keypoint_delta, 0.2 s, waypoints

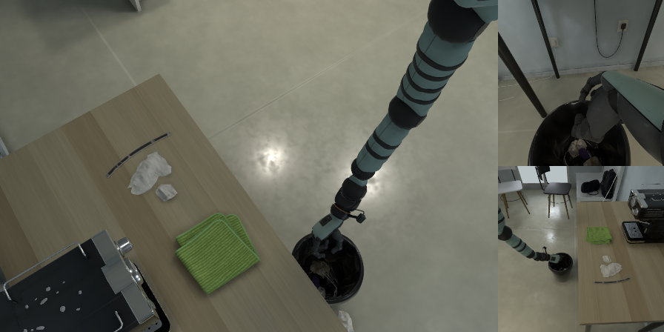R 253 1532 391, 16 76 -64, -96 -4 -28, 12, tips 15 27 109, 23 65 110, 5 43 74, -11 40 66, -27 38 59. Base. Camera 1900, 0 91 42, 100 0 0

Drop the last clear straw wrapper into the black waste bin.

R493479505493499496484496496t500500500i500500500m500500500r500500500l501500500 B500500500
